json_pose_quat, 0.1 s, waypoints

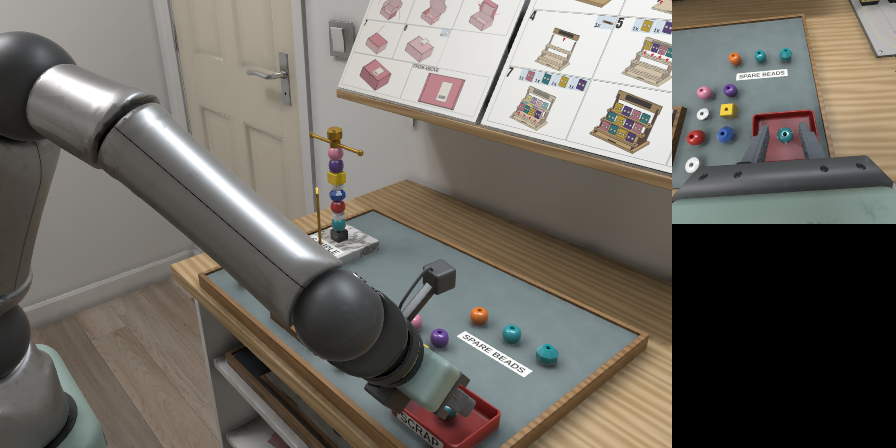R 424 -450 62, 64 -1 -77, -1 -100 0, 42. Camera 30 -779 525, 54 71 -44, 78 -62 -4
{"arm": {"position": [0.424, -0.450, 0.062], "rotation": [0.003, 0.940, -0.005, 0.342], "gripper": 0.042}}

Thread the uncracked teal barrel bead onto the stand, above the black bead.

{"arm": {"position": [0.442, -0.446, 0.081], "rotation": [0.001, 0.939, -0.004, 0.343]}}
